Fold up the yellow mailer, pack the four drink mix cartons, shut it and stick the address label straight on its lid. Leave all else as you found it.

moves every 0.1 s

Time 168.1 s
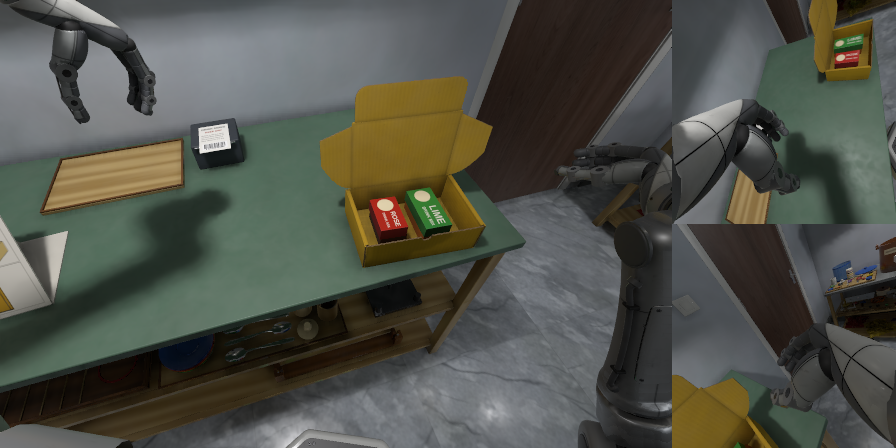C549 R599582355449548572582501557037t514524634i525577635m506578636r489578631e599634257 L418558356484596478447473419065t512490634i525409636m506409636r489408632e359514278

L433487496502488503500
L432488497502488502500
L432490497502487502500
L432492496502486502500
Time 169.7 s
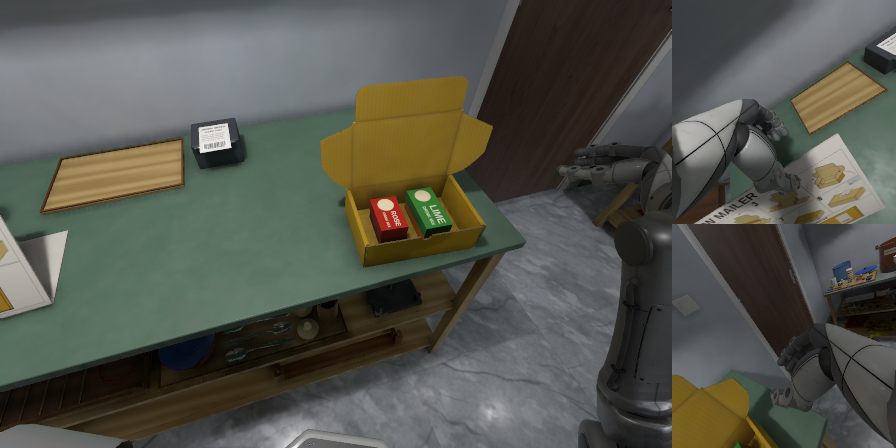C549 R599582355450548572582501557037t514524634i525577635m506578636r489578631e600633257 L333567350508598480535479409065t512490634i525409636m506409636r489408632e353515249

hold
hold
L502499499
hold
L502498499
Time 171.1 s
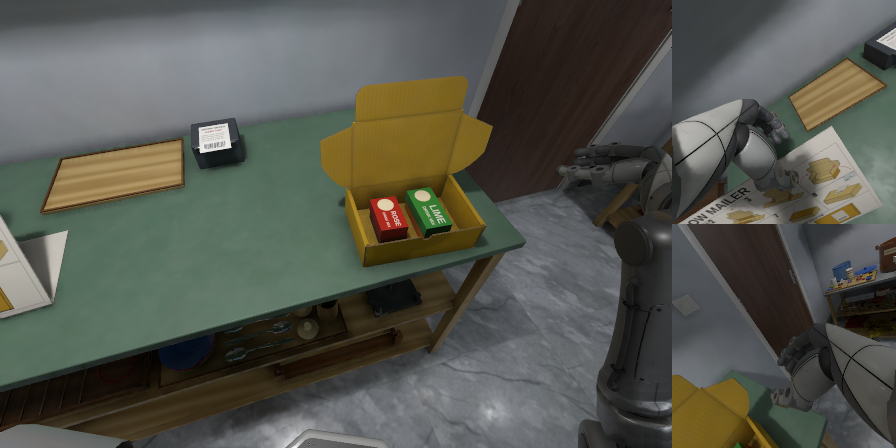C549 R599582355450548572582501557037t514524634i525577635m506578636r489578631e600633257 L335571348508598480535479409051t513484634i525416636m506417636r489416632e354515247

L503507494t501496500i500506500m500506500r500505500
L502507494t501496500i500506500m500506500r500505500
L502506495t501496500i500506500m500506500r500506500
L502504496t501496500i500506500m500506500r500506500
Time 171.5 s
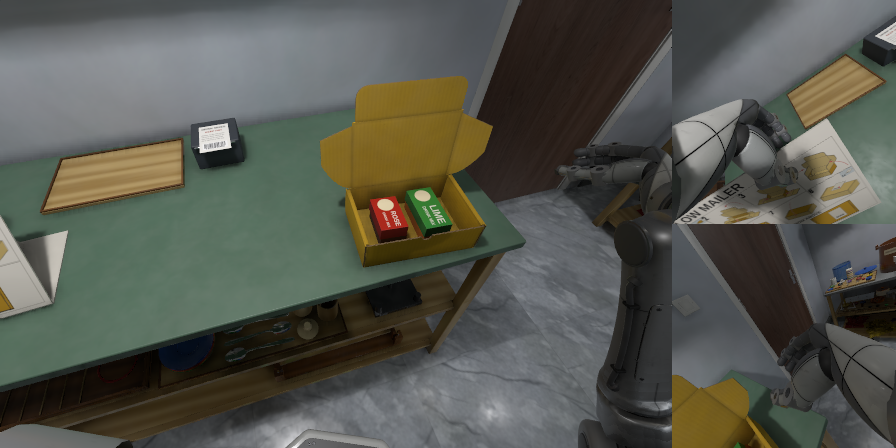C549 R599582355450548572582501557037t514524634i525577635m506578636r489578631e600633257 L335574346508598480535479409040t514479634i525422636m506424636r489421632e354514245

L502503496t501496500i500506500m500506500r500506500
L502503497t501496500i500506500m500506500r500506500
L502502497t501496500i500506500m500506500r500506500
Lt501496500i500506499m500506499r500506500
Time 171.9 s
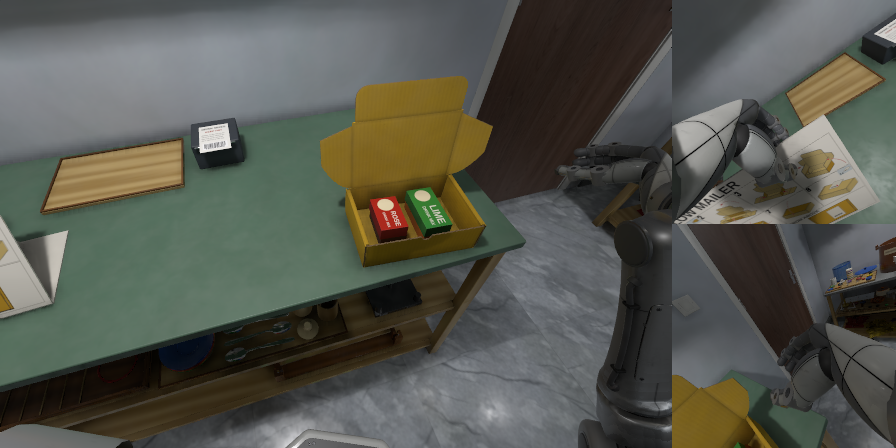C549 R599582355450548572582501557037t514524634i525577635m506578636r489578631e600633257 L336576345508598480535479409026t515474634i525431636m506432636r489430632e354514244

L501500498t501496500i500506499m500506499r500506500
Lt501496500i500505500m500505500r500506500
Lt501496500m500504500r500506500
Lt501495500i500504500m500505500r500506500
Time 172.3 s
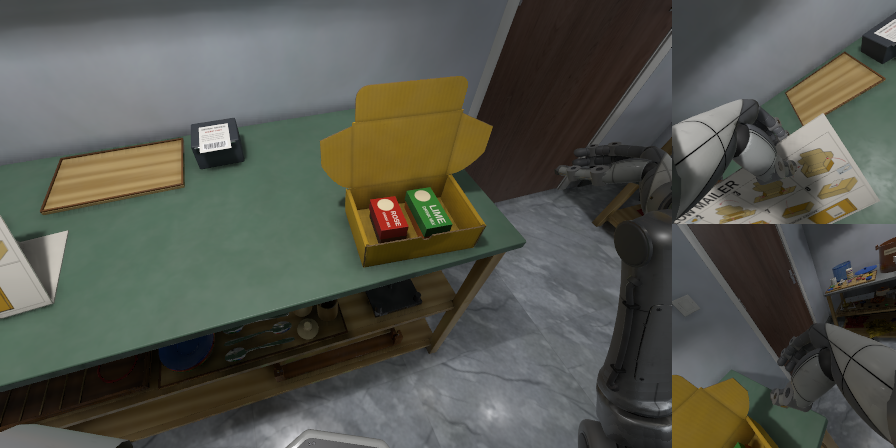C549 R599582355450548572582501557037t514524634i525577635m506578636r489578631e600633257 L336576345508598480535479409015t515469634i525437635m506439635r489438632e354514244

Lt501495500i500505500m500505500r500506500
Lt501495500i500505500m500505500r500505500
Lt501496500i500505500r500501499
Lt501496501
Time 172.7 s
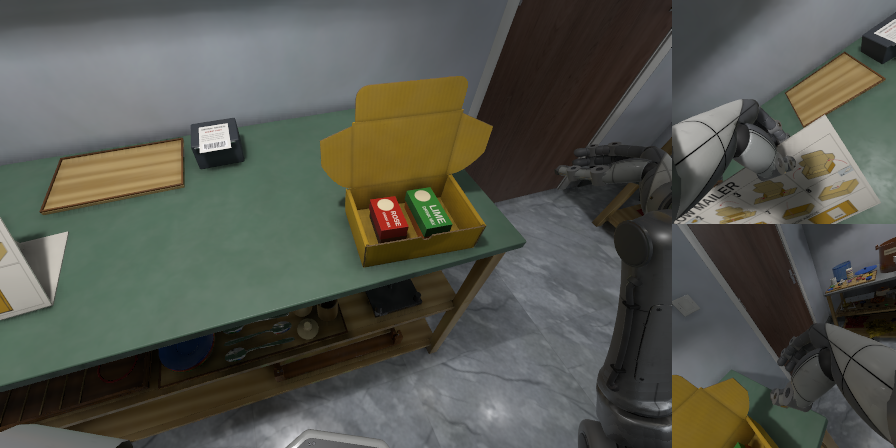C549 R599582355450548572582501557037t514524634i525577635m506578636r489578631e600633257 L336576345508598480535479409004t516463634i525443636m506444636r489443632e354514244

Lt501496501
L504498499
L507499501t501486495i498508497m500505498r500501500
L512499503t503473487i496516493m500509495r500503499
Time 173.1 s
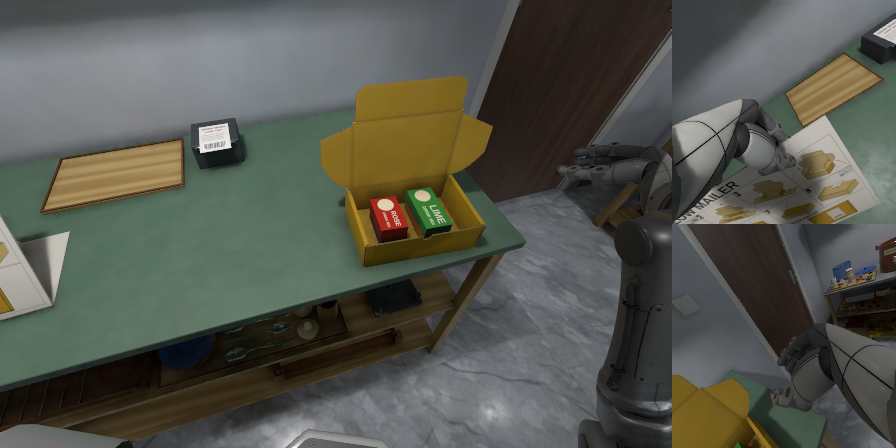C549 R599582355450548572582501557037t514524634i525577635m506578636r489578631e600633257 L337576345508598480536479409001t516461635i526444636m506444636r489442631e354514244

L518499504t505463480i495521489m499512493r500505498
L524498506t504464481m499512493r500505498
L529498507500501500500t504464481i494521489m499513493
L533498508t504465482r500505498
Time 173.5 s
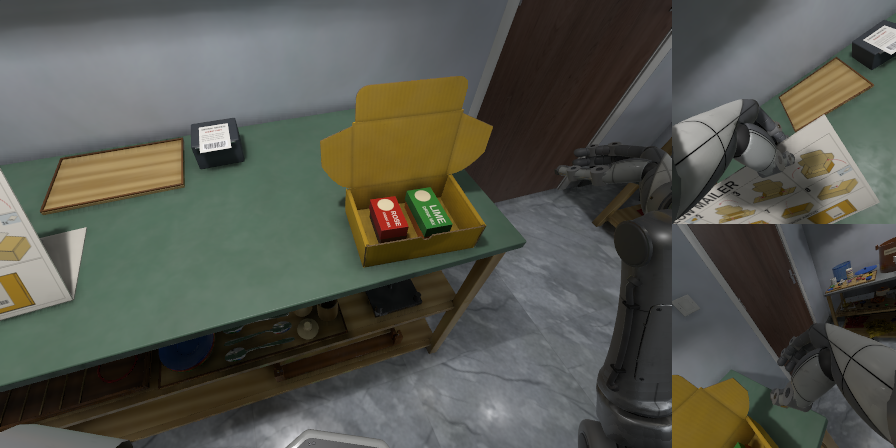C549 R599582355450548572582501557037t514524634i525577635m506578636r489578631e600633257 L345577348508598480535479409000t517459634i524446635m505445635r489443631e354514246

L536498510501501500500t504465482
L539498511t504464481
L542499512500501500500t504464481
L543498512t503464481m503513493
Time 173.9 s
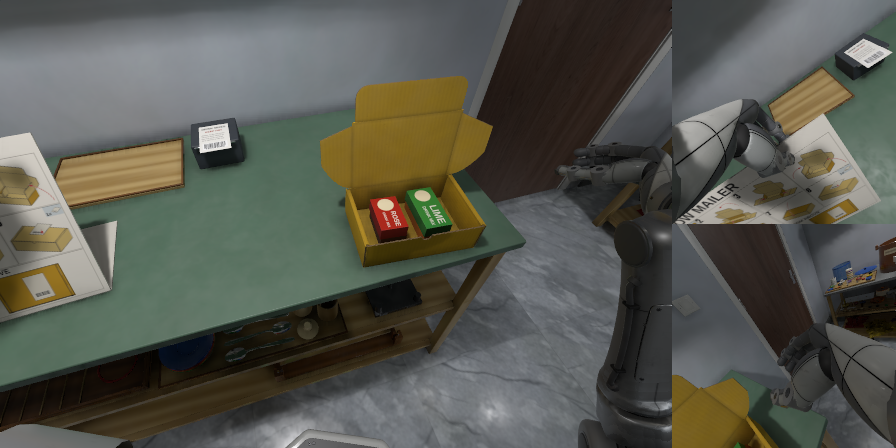C549 R599582355450548572582501557037t514524634i525577635m506578636r489578631e600633257 L362577353507598480533479408000t517459634i525446635m502446635r488444631e354515251

L544499512500501500500t503464482
L544498512t503465482
L543498512500501500500t503465482m497512494
L541498511500502500500t503465482
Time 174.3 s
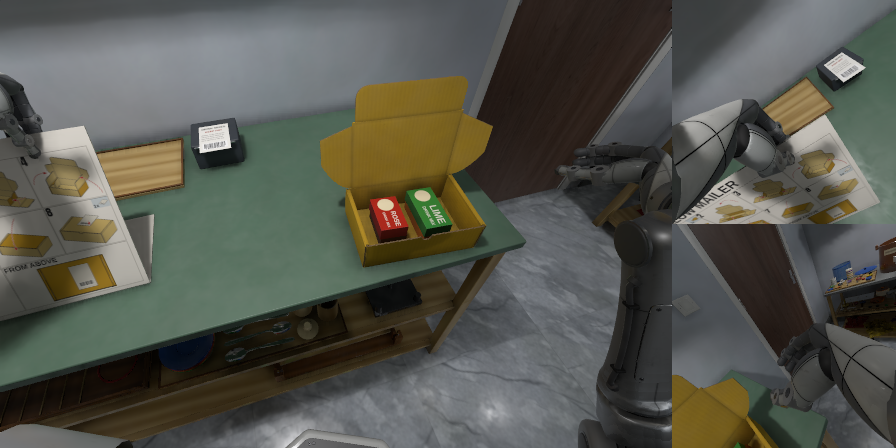C549 R599582355450548572582501557037t514524634i525577635m506578636r489578631e600633257 L381576359507598480532479408000t517459634i525446635m509445635r489443631e354516261

L538499510t503465482m496512493r500505498
L534499509501501500500t503465482
L530499508t503465482e506499523
L525498506t503465482i495521490m500513493e506498520
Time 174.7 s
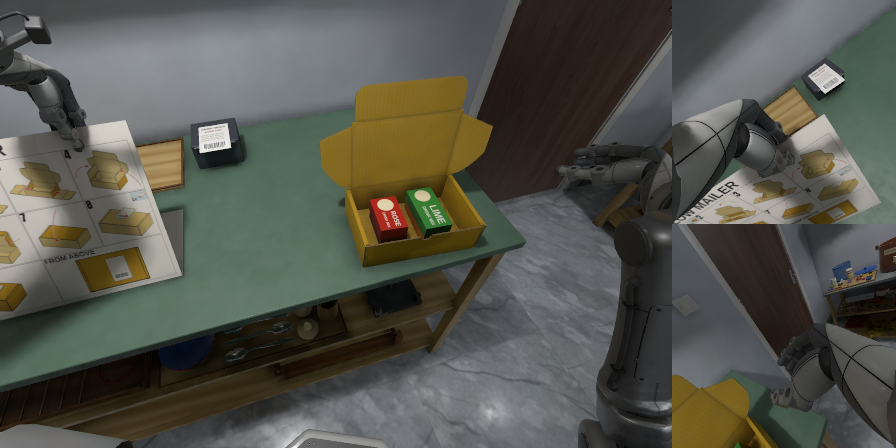C549 R599582355450548572582501557037t514524634i525577635m506578636r489578631e600633257 L395577363507598480530479407000t517459634i525446635m504445636r489443631e355517270

L521498505t503465482
L514500503500500500500t503465482
L509499501t502465482m502513492
L504498500t502464482i496521489
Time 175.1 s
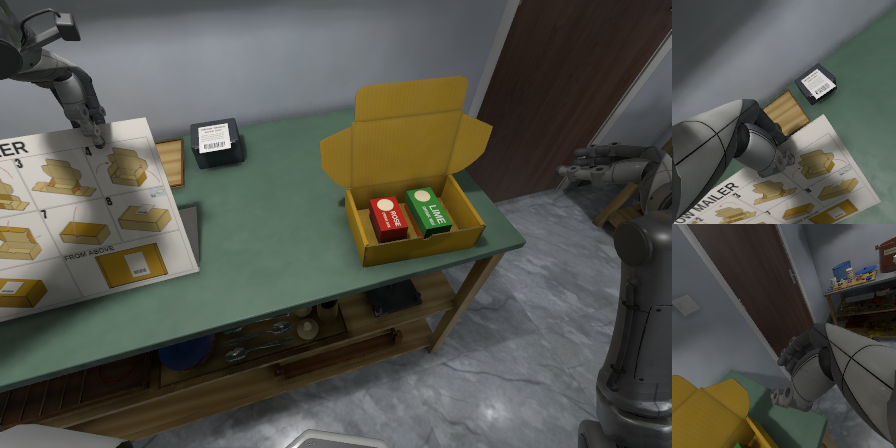C549 R599582355450548572582501557037t514524634i525577635m506578636r489578631e600633257 L402577365507598480530479407000t517459634i524446635m503446636r489444631e357517275

L502498499t502464482
Lt502464481
Lt502464481
Lt501472488i497515493r500503499
Lt500490497i499505498m501503498r500501500
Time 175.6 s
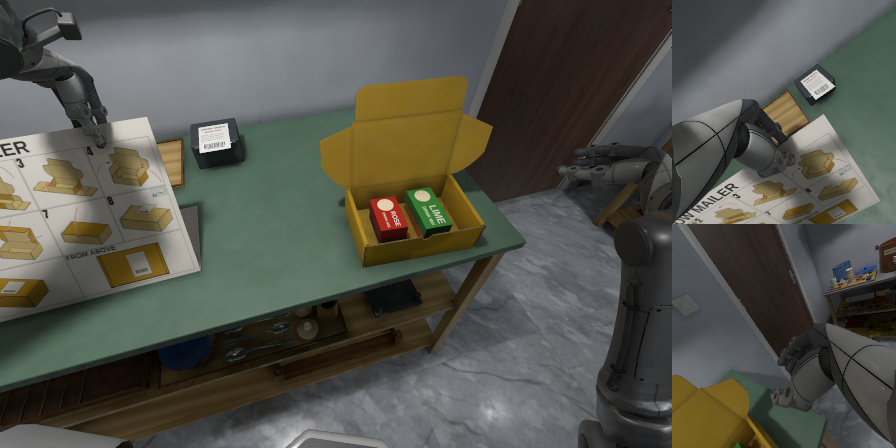C549 R599582355450548572582501557037t514524634i525577635m506578636r489578631e600633257 L402576365507598480530479407000t517460634i523446635m502446635r488444631e357517275

Lt500501500i501500500m499500500r500499500
Li503500500m499499500
Li501500500r500499499
Lt500500499i500499500m500499500r500498500
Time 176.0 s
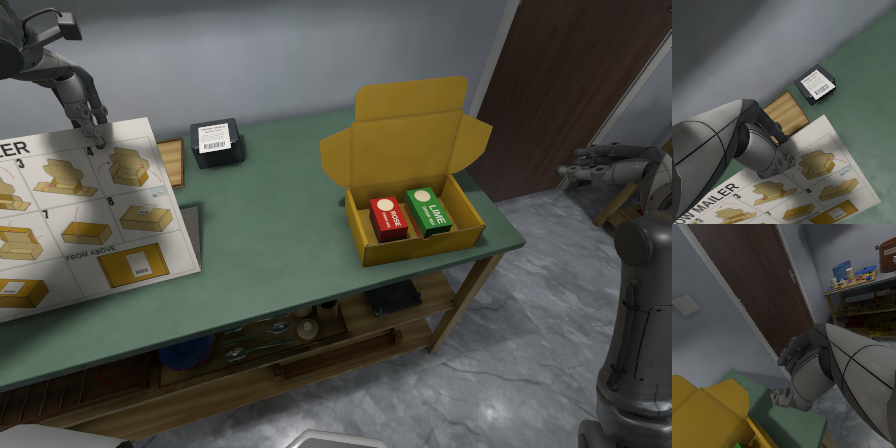C549 R599582355450548572582501557037t514524634i525577635m506578636r489578631e600633257 L402577365507598480530479407001t516462634i525445636m501444636r488443631e357517275

Lt500502499i500493500m500495499r500495500
Lt499505500i500488500m501490500r500490500
Lt499508501i500486500m503489500r501492500
Lt498510501i500489500m502490500r501491500
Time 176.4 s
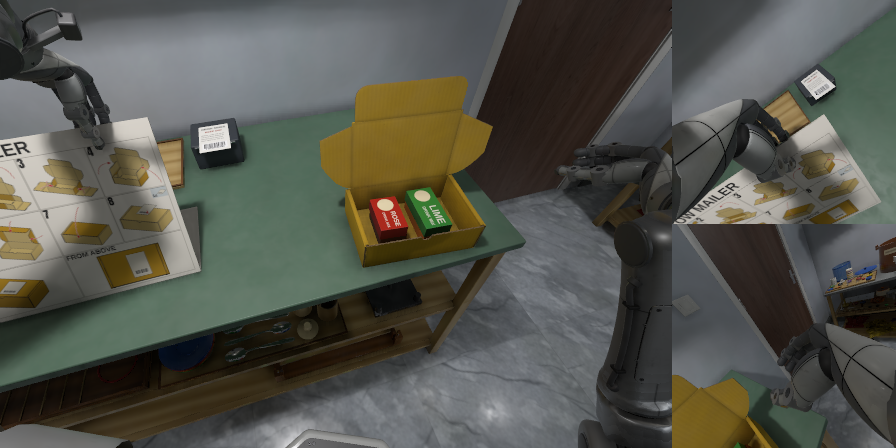C549 R599582355450548572582501557037t514524634i525577635m506578636r489578631e600633257 L402576365507598480530479407016t516467634i525434636m503435635r488435631e357517275

Lt498510500i500490500m503490500r501494500
Lt499508500i500492500m502490500r500489501
Lt499504500
Lt500501500m501496500r500494500
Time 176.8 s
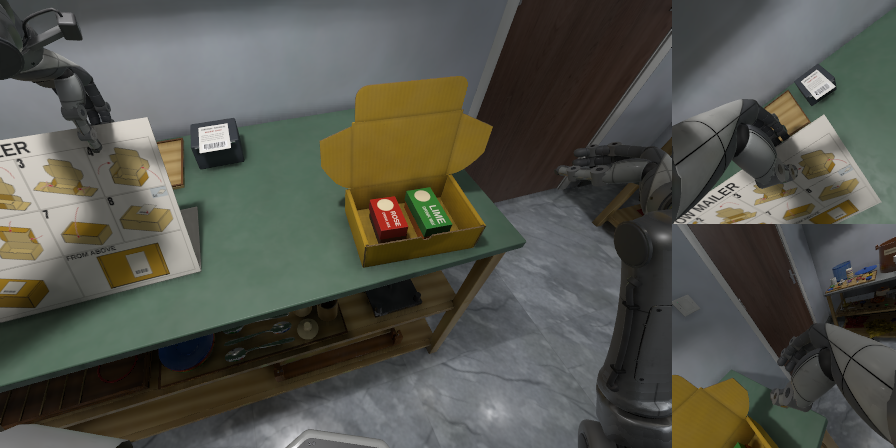C549 R599582355450548572582501557037t514524634i525577635m506578636r489578631e600633257 L402576365507598480530479407037t514477634i525423636m506424635r488424632e357517275

hold
hold
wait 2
L500498499
L500497500
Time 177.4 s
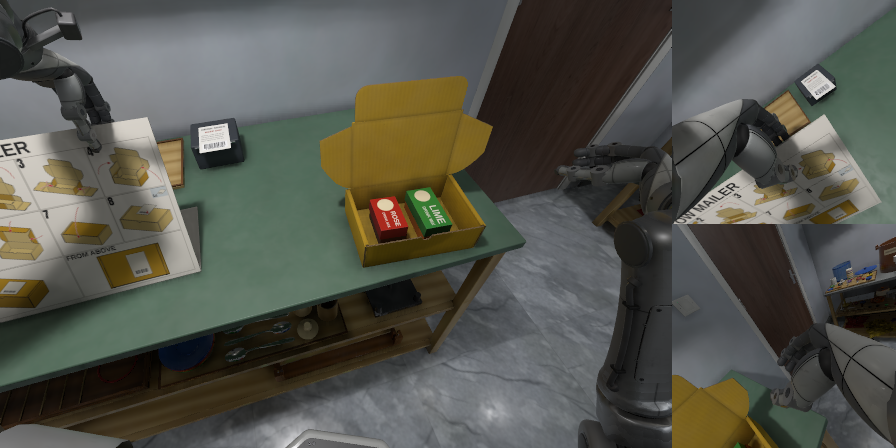C549 R599582355450548572582501557037t514524634i525577635m506578636r489578631e600633257 L402576365507598480530479407038t514477634i525422636m506422635r488422631e357517275

L500494502
L499489504
L498484507
L497478511
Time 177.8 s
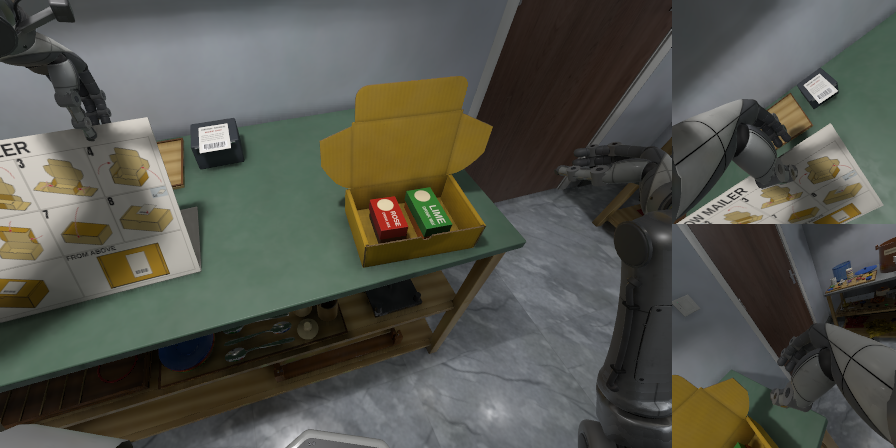C549 R599582355450548572582501557037t514524634i525577635m506578636r489578631e600633257 L401571368507598480530479407038t514476634i525422636m506422635r488422631e357517277

L499472513501500498500
L510463510509499488500
L524459506517498478500
L540474507518499474500
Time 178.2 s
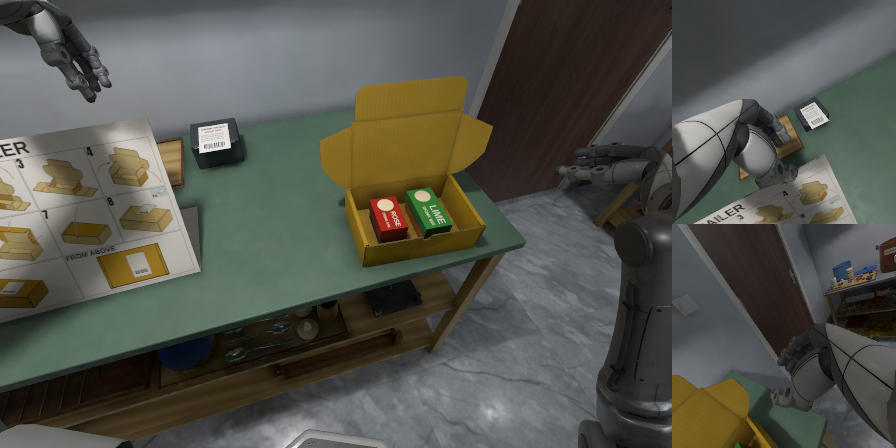C549 R599582355450548572582501557037t514524634i525577635m506578636r489578631e599633257 L406558373523597492528486405038t514476634i525422636m506422635r488422631e357515274

L553495513516502474500
L560511517513504475500
L562518517511505477500
L562520512509506477500
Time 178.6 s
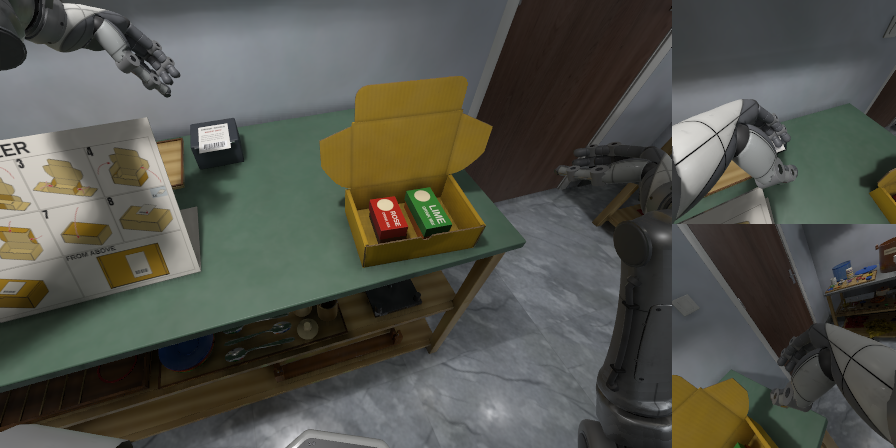C549 R599582355450548571582501557037t514524634i525577635m506578636r489578631e599633257 L431560381555583508521496402038t514476634i525422636m506422635r488422631e357518277

L562521507508506477500e505519527
L562521501506507476500
L563519494503508475500
L553513486500507476500
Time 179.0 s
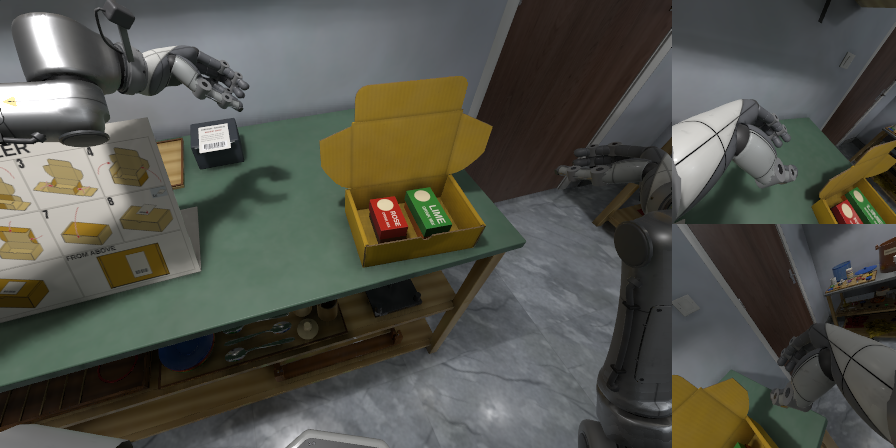C549 R599582355450548572582501557037t514524634i525577635m506578636r489578631e599633257 L458567382580560507510499400038t514476634i525422636m506422635r488422631e359529289

L540506482499505479500
L522501486499503487500
L508500493
hold
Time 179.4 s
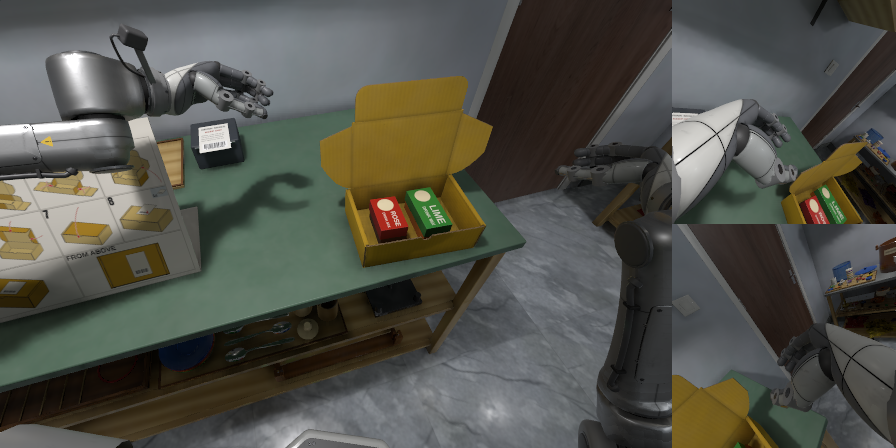C549 R599582355450548572582501557037t514524634i525577635m506578636r489578631e600633257 L469568378590544502505496400038t514476634i525422636m506422635r488422631e359541292

L501500498
hold
B500494504
B500483511
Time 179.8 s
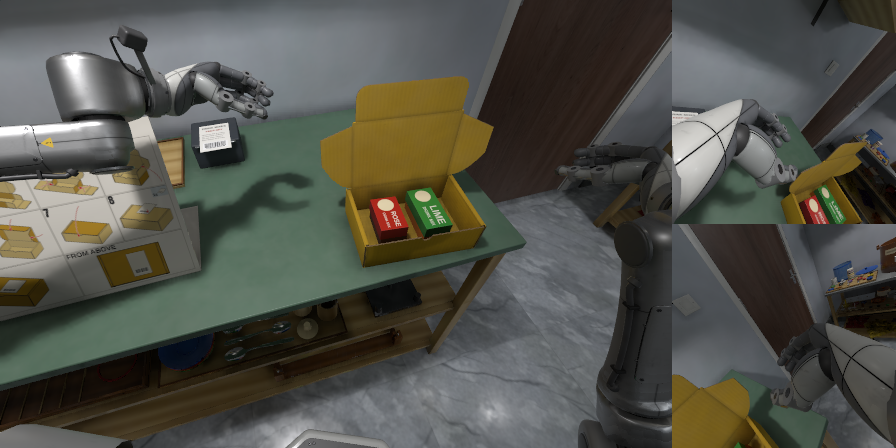C549 R600582355450549572582500557037t514524634i525577635m506578636r489578631e600633256 L469568377590543502504496400038t514476634i525422636m506422635r488422631e359542292

B499471519
B499460525
B499451531
B500443536
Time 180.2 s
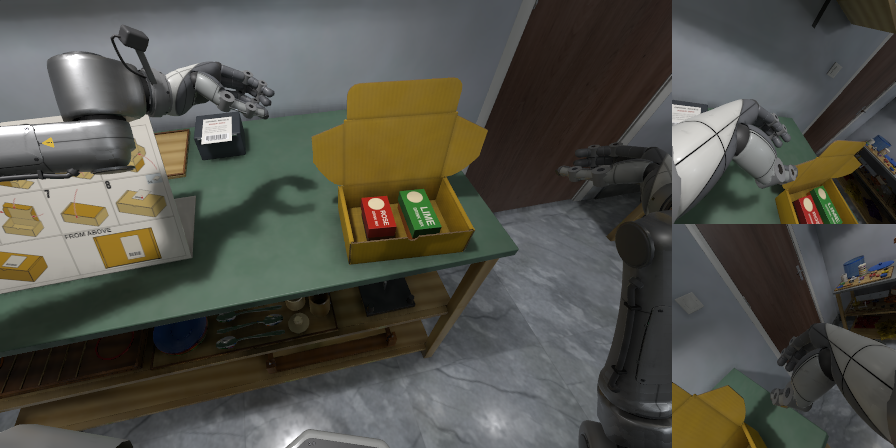C549 R600582355450548572582501557037t514524634i525577635m506578636r489578631e597633256 L469568377590544502504496400038t514476634i525422636m506422635r488422631e357542294

B500438540
B500435542
B500434543
B500435542
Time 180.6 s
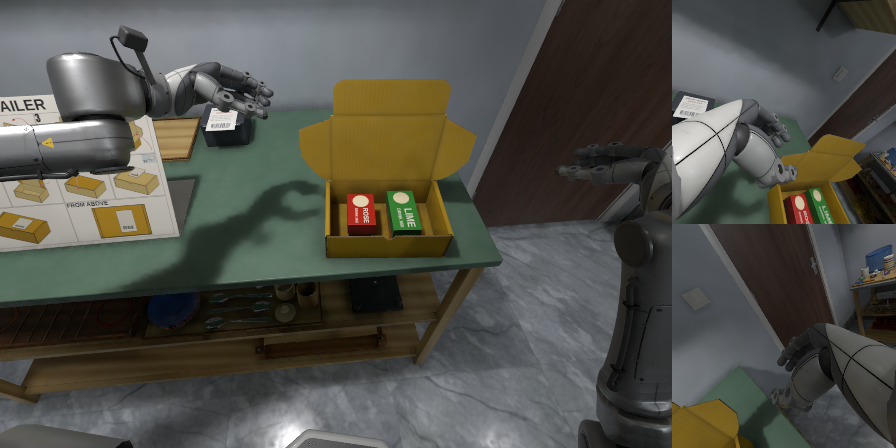C549 R599582355450548572582501557037t514524634i525577635m506578636r489578631e597633256 L469568377590544502504496400038t514476634i525422636m506422635r488422631e356542295

B499439539
B499445535
B499454530
B500464523
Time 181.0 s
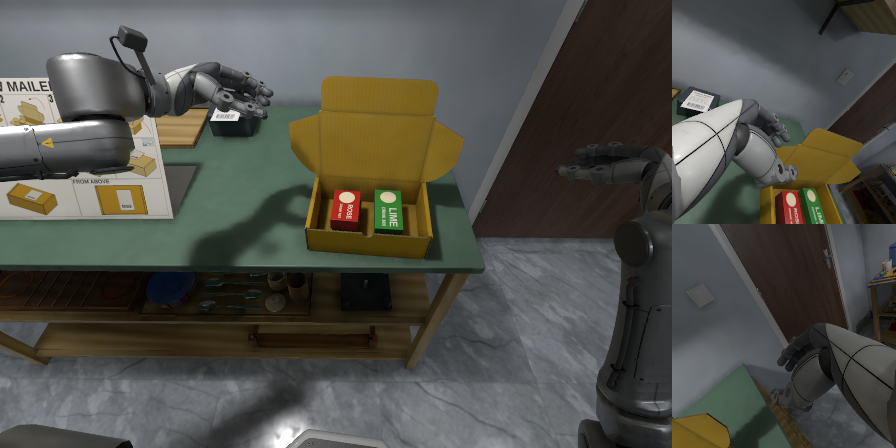C549 R599582355449548572582501557037t514524634i525577635m506578636r489578631e597633257 L469568377590544502504496400038t514476634i525422636m506422635r488422631e356542294

B500475516
B500487509
hold
hold
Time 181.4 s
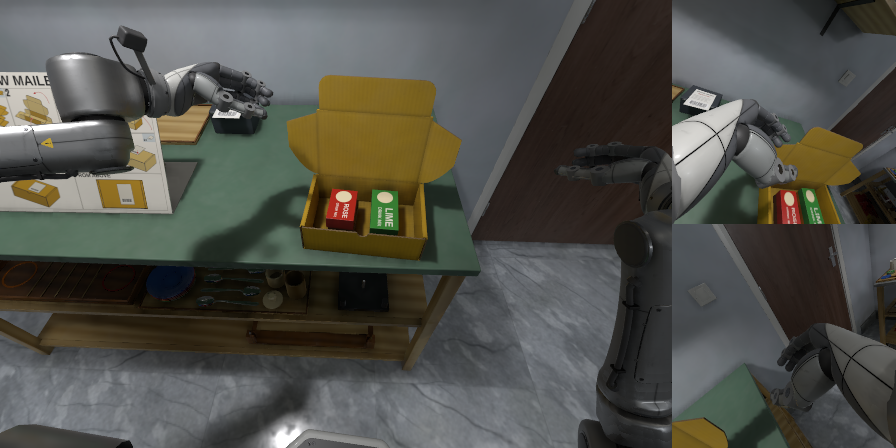C549 R599582355449548571582501557037t514524634i525577635m506578636r489578631e599633257 L469568377590544502504496400038t514476634i525422636m506422635r488422631e358542292

hold
hold
hold
hold
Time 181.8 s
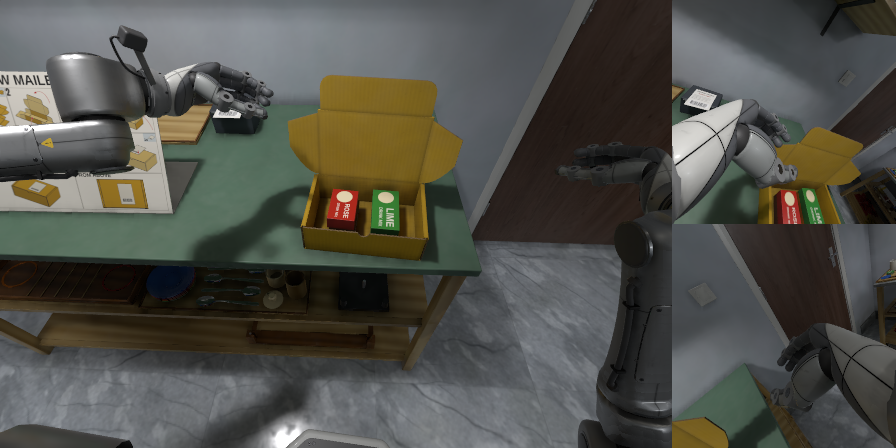C549 R599582355450548572582501557037t514524634i525577635m506578636r489578631e599633257 L469568377590544502504496400038t514476634i525422636m506422635r488422631e359542292

hold
R499499501501498501500t500501500i500501500m500499500 L500500501500501500500t500499500i500501500
R492501513503489504500t500502500r500498500 L497505512499505497500t500497500i500502500m500501500r500502500
R484501528503480506500t500506499i500498500m500498499 L495511524498508494500t501493499i500504499m500502499
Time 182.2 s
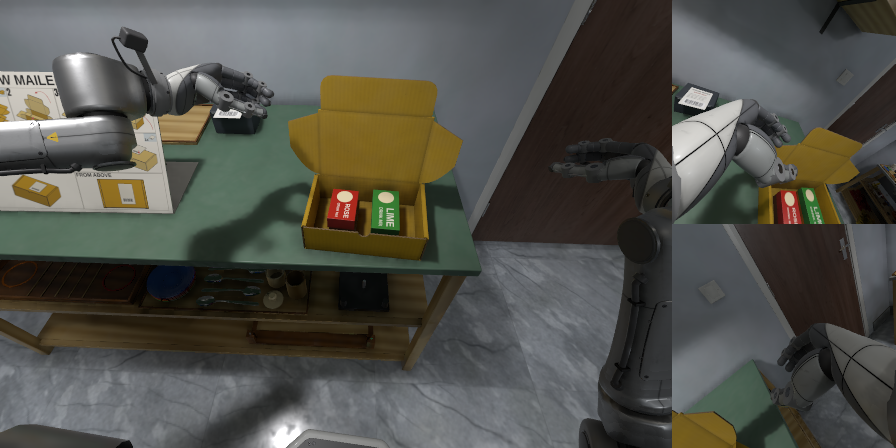C549 R596582359440545567575502566036t514525634i525578635m506577636r489577631e600633258 L468570381591541497499495400035t514475634i525424636m506423635r488423631e360541294

R480495540491478504500t500501500i500499500m500499500r500499500 L495515530499506493500t500499500i500501500m500501500
R476488542479481499500i500498500 L499516529501501495500m500501500
R462489533484491496500 L503518525502497498500
R449496521497500496500 L506518521501494501500
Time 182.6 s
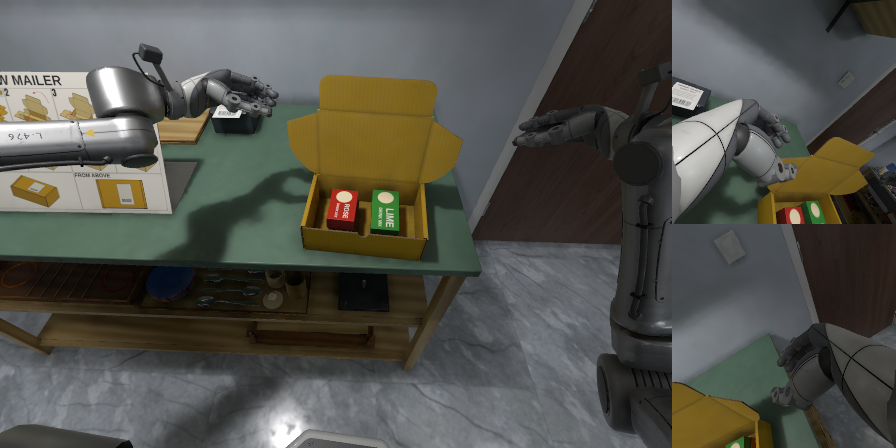C550 R582581373429556543560516578034t515526634i525576635m506576636r489577631e607620276 L468577392593536496497496400034t515474634i525424636m506424635r488424631e364544301

R447503510509504499500t500499500 L508517514500493505500
R456506502515506501500 L509514509498494509500
R475506499511504501500 L508508504
L504501501500499503500
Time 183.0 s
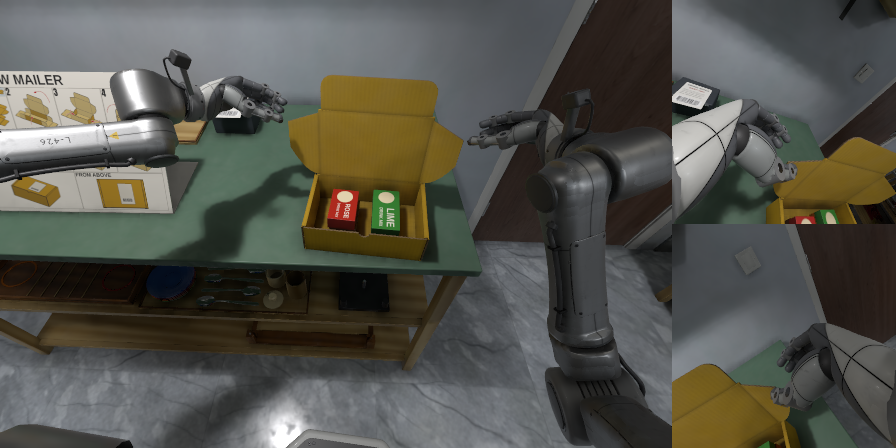C549 R567582376432549555565504576034t514525634i525576635m506576636r489577631e594628275 L472583397590543501504494400034t514474634i525424636m506424635r488424631e368551306

R500500499501500501500
hold
R499500500t500502500i500499500m500498500r500499500 L502500498t500499500i500502500m500501500r500501500
R491505504t501505500i500496500m500494500r500496500 L511504498500501500500t501495500i500506500m500505500r500504500
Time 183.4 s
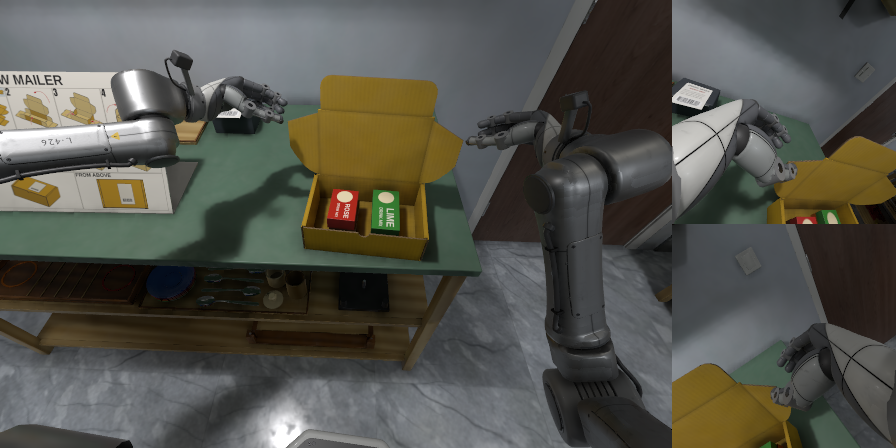C549 R566583376432548555565505576033t515526634i525575635m506575636r489576631e593628275 L472583397590544501504494400033t515474634i525425636m506425635r488424631e368551306

R483510509501500500500 L520508497500503499500
R478512512t501504500i500496500m500494500r500496500 L523510497501504499500t501496500i500506500m500505500r500504500
R478511512t501504500i500496500m500494500r500496500 L522510497501504499500t501496500i500506500m500505500r500504500
R482508509501501500500i500496500m500494499r500496500 L519508497501503500500i500506500m500505500r500504500
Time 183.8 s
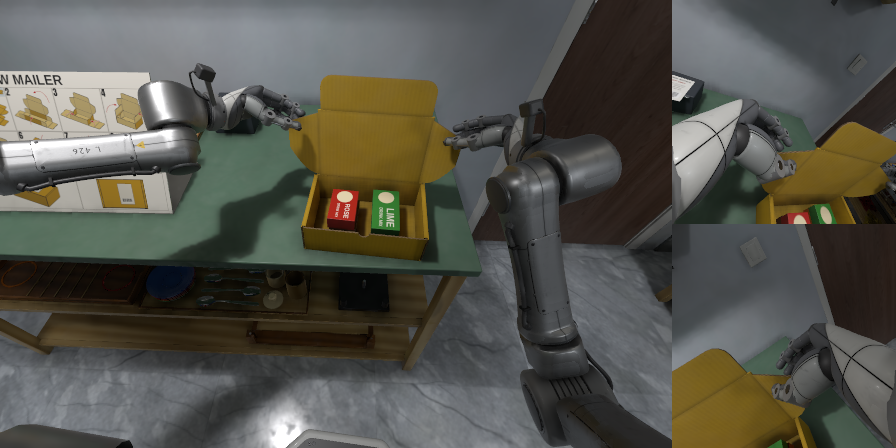C549 R557588381432548556565504576020t516532634i525570635m506567636r489571631e586630276 L481588396590543496498495400019t516468634i525433636m506431635r488430631e372557310

R488506506t501504500i500496500m500494499r500496500 L514505497501502500500t501497500i500506500m500505500r500504500
R494503502t501504500i500496500m500495500r500496500 L508502497t501496500i500506500m500505500r500504500
Ri500496500m500496500r500496500 L503500497500499500500i500506500m500505500r500504500
R500499498500501500500t501504500i500496500m500496500r500496500 L501500496500497500500t501496500i500506499m500505500r500504500
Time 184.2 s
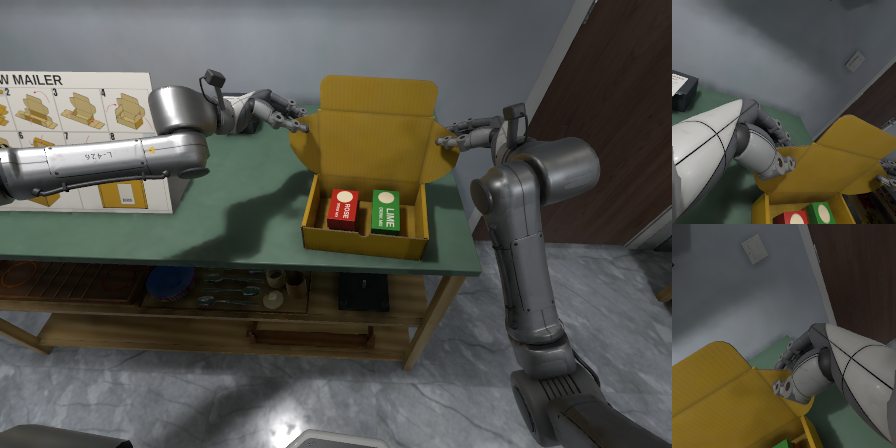C549 R555589383432547557566503575010t516536634i525565635m506561635r489566631e583631276 L484589395590543496498495400008t516464634i525441636m506438635r488435631e374560311

R500499497500502500500t501504500i500496500m500495500r500496500e500500500 L501499495500496500500t501496500i500506499m500505500r500504500
R499499496500503500500i500496500r500495500 L501499494499493501500i500504500m500505500r500504500
R498499495500505501500t501504500i500495500m500496500r500495500 L502499492499489501500t501496500m500505500r500504500
R497499493499507501500t500502500i500495500m500500499r500495500e491502499 L503499488499485502500t501496500i500500499r500504500e504532493
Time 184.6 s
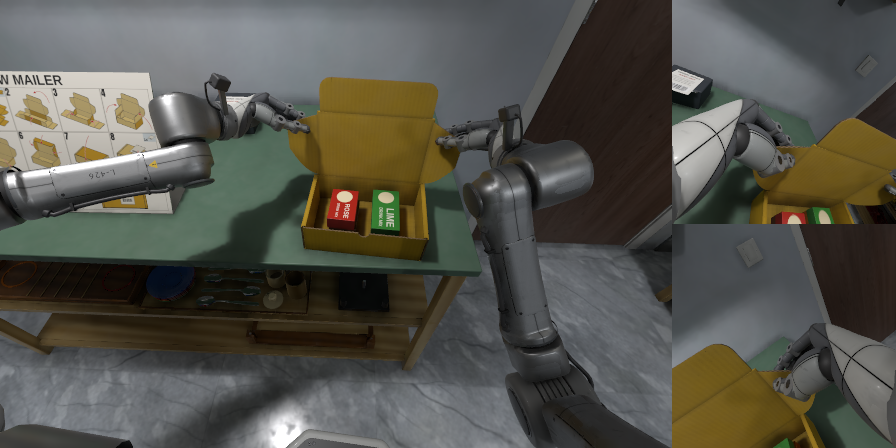C549 R554589381436547560570504571002t517540634i525559635m506557636r489560631e581632276 L484589393589544507511494401001t517460634i525444636m506443636r488440631e373569308

R496500492499508501500t500499500i500495500m500500499r500495500e495501500 L503498485499481502500t500498499i499503499m500501499r500506500e507532495
R495500492499509501500t500503499i500499499m500498499r500499500e496501500 L503498485500479502500t500493498i499506498m500503498r500501500e511531498
R495500492499510501500t501508497i499498498m500496499r500499499e495501501 L505499484500478501500t501488495i498509497m500504497r500503499e517530503
R493500489500513502500t501514496i499496498m500495499r500498499e496501500 L510500480499471499500t501486495i499507497r500504498e532539511
